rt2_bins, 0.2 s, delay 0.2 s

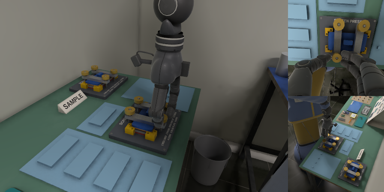R 434 95 871, -1 0 -100, 63 -77 0, 28, tips 0 -26 177, 15 25 178, -15 25 178. Camera 114 341 1157, 75 -44 -50, -49 -87 4

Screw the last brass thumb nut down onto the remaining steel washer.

0 128 128 128 129 128 202 207 128 128 128 128 128 128 128 128 128
